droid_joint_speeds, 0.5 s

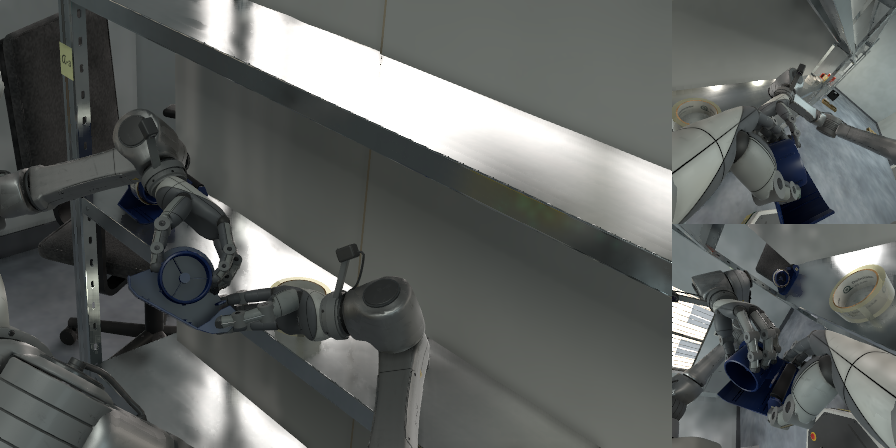R joints 44 30 -36 85 -62 82 -146, 471 17 115, -89 44 -9, 44 80 -41, 64, tips 12 11 134, 25 92 135, 6 90 135, -11 88 131. L joints 41 51 -28 108 -68 71 -144, 452 71 165, -67 -59 -46, -73 64 24, 65, tips 12 -10 134, 26 -91 135, 7 -92 135, -11 -94 131. Torso joints 623. Camera -201 -892 849, 61 64 -46, 74 -66 7

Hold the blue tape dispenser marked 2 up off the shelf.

[0.00, 0.00, 0.00, 0.00, 0.00, 0.00, 0.00, 0.54, 0.003, 0.019, -0.014, -0.001, -0.018, -0.008, -0.001, -0.013, -0.004, 0.000, -0.018, -0.002, 0.00, 0.00, 0.00, 0.00, 0.00, 0.00, 0.00, 0.36, -0.010, 0.115, 0.038, 0.005, -0.071, 0.016, 0.001, -0.043, 0.010, 0.001, -0.016, 0.000, 0.000]
